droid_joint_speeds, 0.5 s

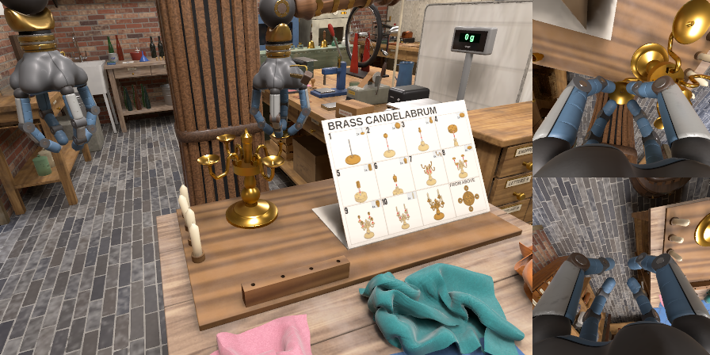R joints 81 99 -113 127 83 -66 10, 487 -436 284, 0 0 -100, 81 58 0, 40, tips 0 -30 179, 30 0 179, 0 30 179, -30 0 179. L joints 35 79 -108 126 70 -82 -117, 473 52 235, 0 1 -100, 85 -52 0, 33, tips 0 26 177, 28 0 178, 0 -26 177, -28 2 177. Torso joints 560. Base. Camera 1278 -249 515, -86 27 -44, 32 95 -4

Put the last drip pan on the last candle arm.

[0.00, 0.00, 0.00, 0.00, 0.00, 0.00, 0.00, 0.79, 0.000, 0.000, 0.000, 0.000, 0.000, 0.000, 0.000, 0.000, 0.000, 0.000, 0.000, 0.000, 0.00, -0.01, -0.02, -0.02, -0.02, 0.01, 0.00, 0.91, 0.000, 0.000, 0.000, 0.000, 0.000, 0.000, 0.000, 0.000, 0.000, 0.000, 0.000, 0.000, 0.000, 0.000, 0.000, 0.000]
